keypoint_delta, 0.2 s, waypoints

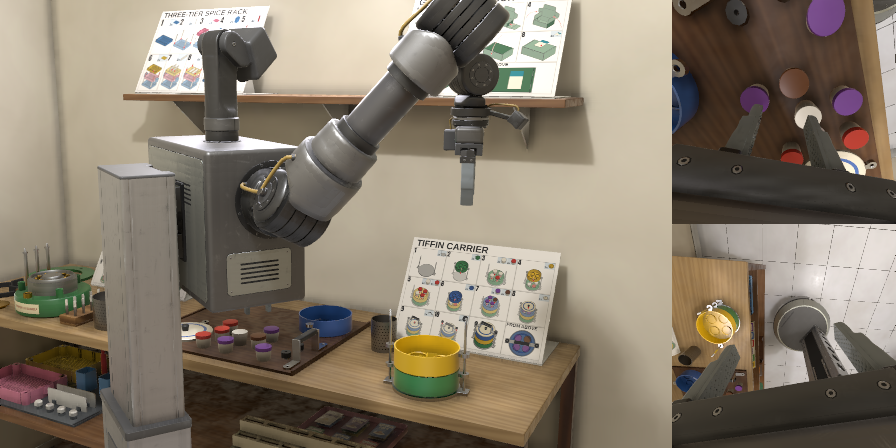R 236 200 1327, 0 100 0, -20 0 -98, 110. L -211 605 1940, 0 100 -1, -91 -1 -41, 49. Camera 715, 0 19 98, 100 0 0

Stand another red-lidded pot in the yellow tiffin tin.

R500500501499501499502499498 L459507540496501502506500501
